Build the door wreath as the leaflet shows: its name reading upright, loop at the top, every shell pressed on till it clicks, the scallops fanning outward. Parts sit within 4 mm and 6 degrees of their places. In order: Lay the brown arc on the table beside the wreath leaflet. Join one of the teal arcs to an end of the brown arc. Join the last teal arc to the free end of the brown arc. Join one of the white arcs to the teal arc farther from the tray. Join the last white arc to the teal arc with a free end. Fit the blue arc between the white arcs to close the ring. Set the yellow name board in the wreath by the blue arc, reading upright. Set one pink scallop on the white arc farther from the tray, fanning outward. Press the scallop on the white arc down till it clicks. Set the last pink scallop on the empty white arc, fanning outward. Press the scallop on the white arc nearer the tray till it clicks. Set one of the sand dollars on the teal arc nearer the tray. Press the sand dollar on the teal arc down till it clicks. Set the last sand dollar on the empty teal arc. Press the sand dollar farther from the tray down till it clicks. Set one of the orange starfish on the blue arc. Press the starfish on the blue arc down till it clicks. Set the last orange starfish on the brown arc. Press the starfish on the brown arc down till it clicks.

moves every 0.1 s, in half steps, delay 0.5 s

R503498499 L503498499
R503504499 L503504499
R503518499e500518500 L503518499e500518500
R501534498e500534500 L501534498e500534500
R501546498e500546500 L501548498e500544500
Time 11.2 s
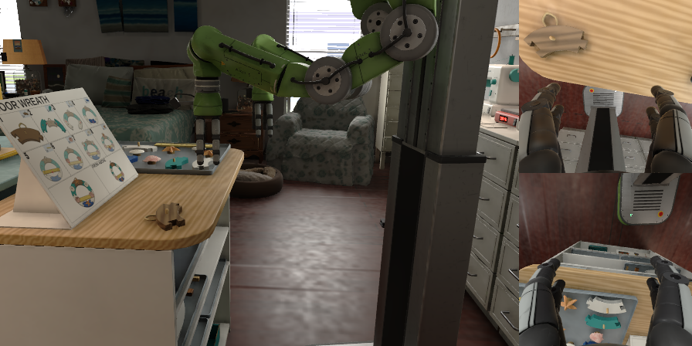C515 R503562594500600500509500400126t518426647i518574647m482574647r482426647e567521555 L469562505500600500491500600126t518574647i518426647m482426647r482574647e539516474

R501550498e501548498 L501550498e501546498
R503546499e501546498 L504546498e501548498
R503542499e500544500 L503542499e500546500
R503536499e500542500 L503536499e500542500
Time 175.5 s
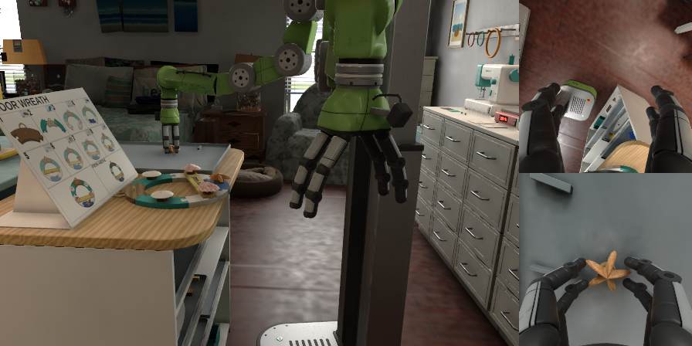C515 R419585637499600499526499403054t519465646i518535646m482535646r482465647e491520609 L531551386500600500409500459126t518574647i518426647m482426647r482574647e540509459

R492500374498516499500e502500454
R492500374498516499500e496494456
R492500374497516501500
R493500375497516501500
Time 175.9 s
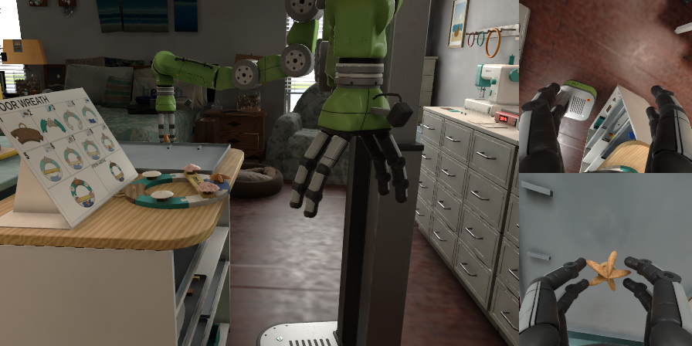C515 R418574620499600499518499402054t519466646i518535646m482535647r482465646e493518601 L531551386500600500409500459126t518574647i518426647m482426647r482574647e540508459

R492498377498516499500
R491498375498516499500
R492500377497514501500
R492498377499514502500
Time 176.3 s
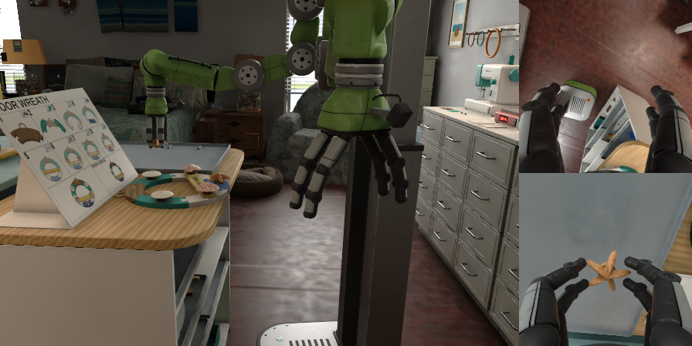C515 R415575592499600500506500400054t519466646i518535646m482535647r482465646e493518590 L531551385500600500409500459126t518574647i518426647m482426647r482574647e540508459

R492498377499516502500
R492498377497516501500
R493498379497516501500
R492502388499514502500
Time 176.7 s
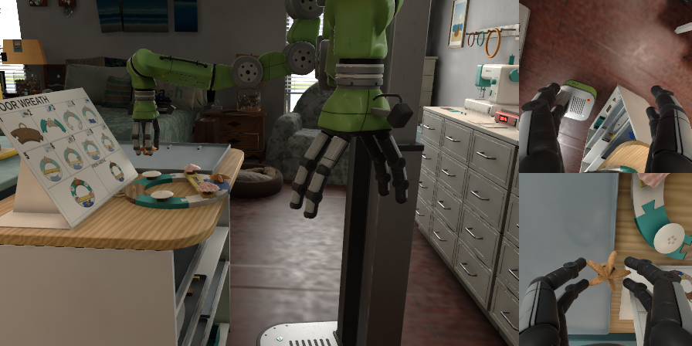C515 R414575565500600500494500400054t519466646i518535646m482535647r482466646e489514580 L531551385500600500409500459126t518574647i518426647m482426647r482574647e540508459

R492510400499512502500
R495520427497510501500
R499526455
R500518481
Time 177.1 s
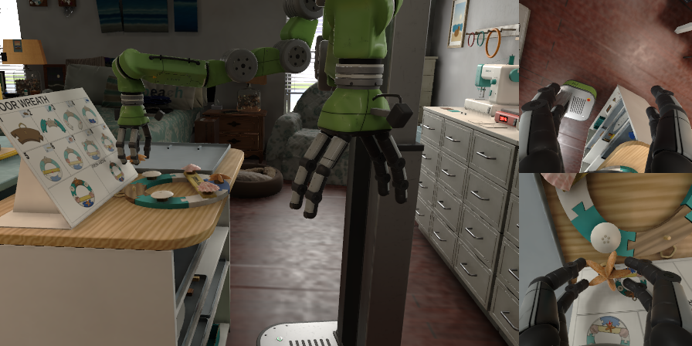C515 R412575538499600500483500402054t519466646i518535646m482535647r482466646e483508567 L531551385500600500409500459126t518574647i518426647m482426647r482574647e540508460

hold
hold
R502498504499502502500
R501498503
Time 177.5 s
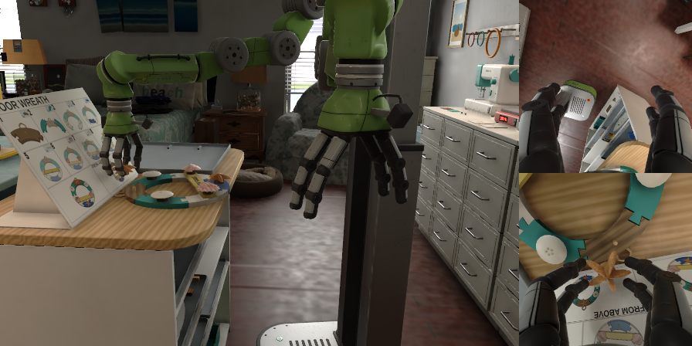C515 R411578518500600500474500403054t519466646i518535646m482535647r482466646e477503556 L531551385500600500409500459126t518574647i518426647m482426647r482574647e541508460

hold
hold
hold
hold
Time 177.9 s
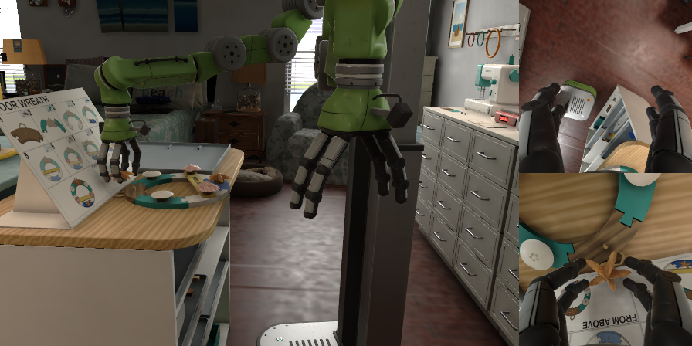C515 R410580517499600499474499403054t519466646i518535646m482535647r482466646e477503556 L531551385500600500409500459126t518574647i518426647m482426647r482574647e541508460

R502496504
hold
hold
hold
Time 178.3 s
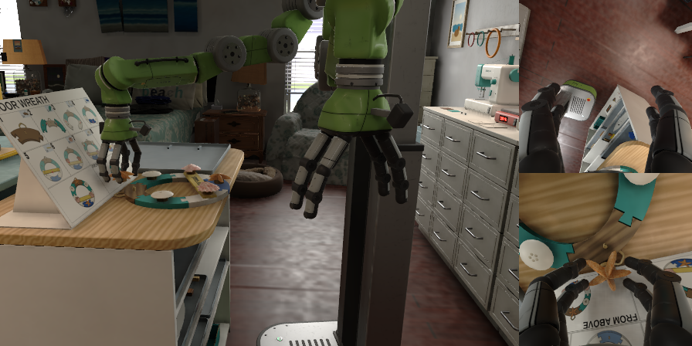C515 R410580517499600499473499404054t519466646i518535646m482535647r482466646e477503556 L531551385500600500409500459126t518574647i518426647m482426647r482574647e541508460

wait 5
R520502498
R536504494e528528503
R543506495
R535504496
R525506497
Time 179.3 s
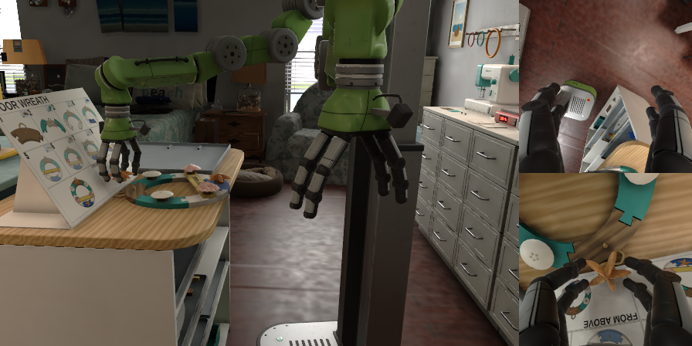C515 R410580517499600499473499404054t519466646i518535646m482535647r482466646e477503556 L531551385500600500409500459126t518574647i518426647m482426647r482574647e541508460

R513510498
R504512500
R502514501
R501514503
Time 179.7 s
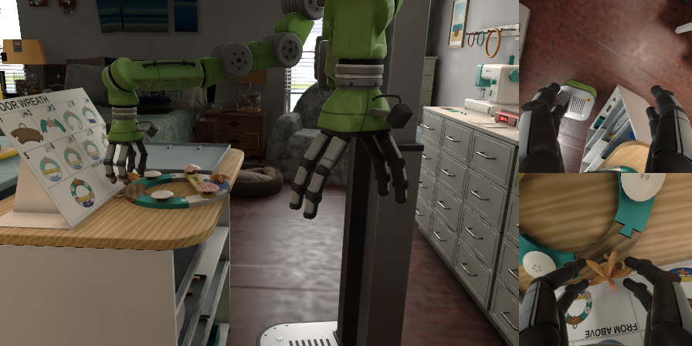C515 R417581515498600499473499404054t519466646i518535646m482535647r482466646e483508557 L531551385500600500409500459126t518574647i518426647m482426647r482574647e541508460

R502512504
hold
R503502502
hold
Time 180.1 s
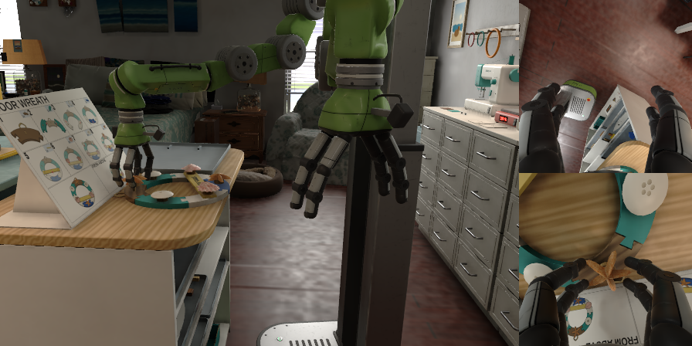C515 R419583515499600499473499404054t519466646i518535646m482535647r482466646e484509557 L531551385500600500409500459126t518574647i518426647m482426647r482574647e540508460

hold
Rt500501500r500502500
Ri500499500m500499500r500501500
Rt500499500i500501500m500501500r500499500
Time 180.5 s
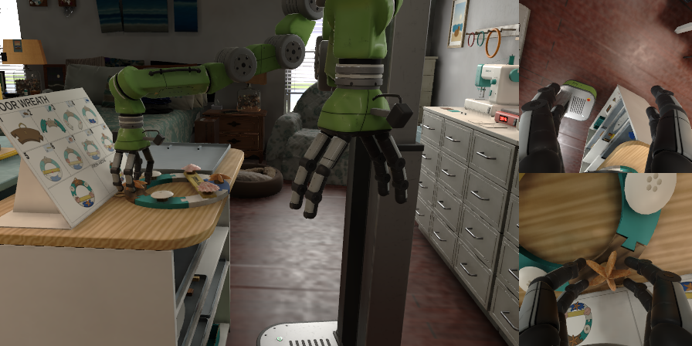C515 R419586515499600499473499404054t519466646i518535646m482535647r482466646e484510557 L531551385500600500409500459126t518574647i518426647m482426647r482574647e541508460

Rt500499500i500502500m500502500r500499500
Rt500498500i500503500m500503500r500498500
Rt500498500r500498500
Ri500501500r500498500
hold
R501496503t500499500
R501486503r500499500
